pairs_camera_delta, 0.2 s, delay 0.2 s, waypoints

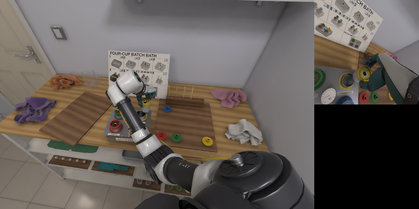R -62 -16 741, 1 71 71, 48 -62 62, 46, tips 16 15 124, 24 77 126, 6 77 125, -10 42 56, -22 42 51. Base. Head -37 45. Camera 695, 0 -71 -70

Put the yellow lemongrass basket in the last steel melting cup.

position x=-27 y=+10 z=-4 rotation rx=-0.1 ry=-3.8 rz=-3.1 grip=-15 thumb thumb_x=+0 thumb_y=+18 thumb_z=-3 index index_x=-1 index_y=-10 index_z=-2 middle middle_x=+1 middle_y=-10 middle_z=-3 ring ring_x=+0 ring_y=+0 ring_z=+0 little little_x=+0 little_y=+0 little_z=+0 | base forward=+0 left=+0 turn_left=+0.0 | head pan=+0.5 tilt=+0.1
